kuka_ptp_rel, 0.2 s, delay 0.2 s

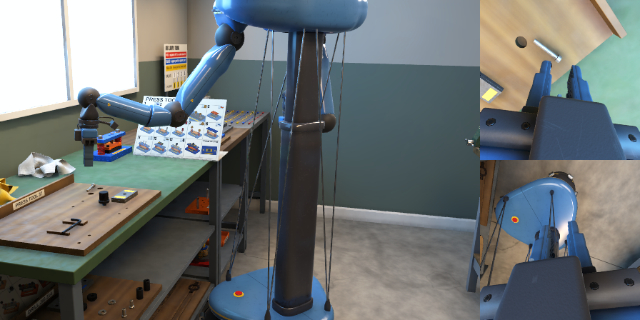R joints 12 -28 138 0 -110 0, 250 -251 910, 0 0 -100, -21 -98 0, 21. L joints 85 33 77 0 -106 -7, 129 769 962, 0 7 -100, 98 -21 -1, 24. Torso joints 733. Base. Camera -1457 1227 1376, 80 -55 -24, -57 -82 2

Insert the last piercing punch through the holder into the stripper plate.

L: PTP_REL {A1 0.26, A2 0.18, A3 -1.66, A4 -0.06, A5 0.88, A6 7.70}
L: GRIP(24.0)
